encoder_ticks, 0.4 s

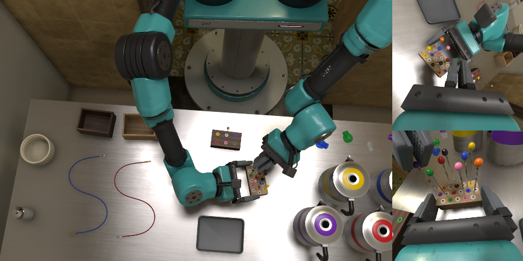R joints 5 64 87 -126 -64 -145, 691 -21 33, -18 92 -34, 98 19 0, 90. L joints -14 43 118 -52 -20 -143, 656 -4 118, 43 -65 -63, -56 -74 38, 7. Camera 877 -163 1230, -27 -2 -96, -4 100 -1
2109,2778,3036,616,1318,401,90,1887,2539,3386,1453,1819,419,7

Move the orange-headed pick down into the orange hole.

2109,2778,3036,616,1318,401,82,1892,2526,3383,1408,1827,461,21
